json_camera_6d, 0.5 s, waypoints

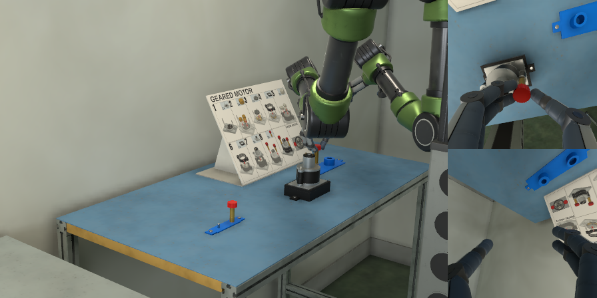R 454 -177 2074, -14 46 88, -97 12 -21, 89, tips 0 -54 145, 12 53 147, -12 53 147. L 279 -10 1927, -2 97 26, 84 -13 53, 19, tips 0 20 144, 12 -16 146, -12 -17 146. Base. Camera 646, 1 -96 -27
{"right": {"position": [0.454, -0.177, 2.074], "rotation": [0.199, 0.882, -0.428, -0.970, 0.116, -0.212], "gripper": 0.089, "thumb": [0.000, -0.054, 0.145], "index": [0.012, 0.053, 0.147], "middle": [-0.012, 0.053, 0.147]}, "left": {"position": [0.279, -0.010, 1.927], "rotation": [-0.542, -0.226, 0.809, 0.840, -0.129, 0.527], "gripper": 0.019, "thumb": [0.000, 0.020, 0.144], "index": [0.012, -0.016, 0.146], "middle": [-0.012, -0.017, 0.146]}, "base": [0.000, 0.000, 0.000]}

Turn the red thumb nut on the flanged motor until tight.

{"right": {"position": [0.454, -0.177, 2.075], "rotation": [0.199, 0.882, -0.428, -0.970, 0.116, -0.212], "gripper": 0.090, "thumb": [0.000, -0.054, 0.145], "index": [0.012, 0.053, 0.147], "middle": [-0.012, 0.054, 0.147]}, "left": {"position": [0.278, -0.011, 1.927], "rotation": [-0.971, -0.073, 0.230, 0.241, -0.259, 0.935], "gripper": 0.006, "thumb": [0.000, 0.011, 0.141], "index": [0.012, -0.008, 0.143], "middle": [-0.012, -0.008, 0.143]}, "base": [0.000, 0.000, 0.000]}
